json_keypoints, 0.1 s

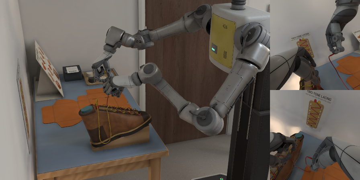R 665 -142 271, -16 26 -95, 99 -1 -17, 0, tips 18 43 123, 19 57 124, 7 48 68, -11 47 61. L 662 -49 241, 40 -35 -85, -90 0 -43, 4, tips 17 -36 122, 19 -65 124, 7 -47 80, -11 -44 72. Base. Camera 941 1406 935, -24 -88 -41, -96 27 -2
{"right": {"points": [683.3, -173.1, 384.7, 654.7, -141.5, 272.2, 674.4, -141.7, 268.8], "thumb": [18.4, 43.5, 123.3], "index": [19.4, 56.5, 124.1], "middle": [7.3, 48.2, 67.9], "ring": [-10.7, 46.6, 60.5]}, "left": {"points": [613.9, -6.7, 342.1, 650.8, -49.2, 235.4, 672.8, -49.2, 245.8], "thumb": [17.2, -35.6, 122.2], "index": [18.8, -65.1, 123.5], "middle": [6.8, -47.0, 80.1], "ring": [-10.6, -43.5, 71.6]}, "base": [0.0, 0.0, 0.000]}

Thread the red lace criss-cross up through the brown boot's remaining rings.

{"right": {"points": [687.0, -135.3, 355.6, 657.3, -100.2, 244.3, 676.9, -100.3, 240.8], "thumb": [20.4, 55.5, 117.4], "index": [21.4, 46.6, 119.1], "ring": [-10.7, 46.6, 60.4]}, "left": {"points": [613.9, -6.5, 342.2, 650.9, -49.0, 235.6, 672.6, -49.0, 245.8], "index": [18.8, -64.9, 123.4], "middle": [6.7, -47.1, 80.3], "ring": [-10.5, -43.5, 71.7]}}
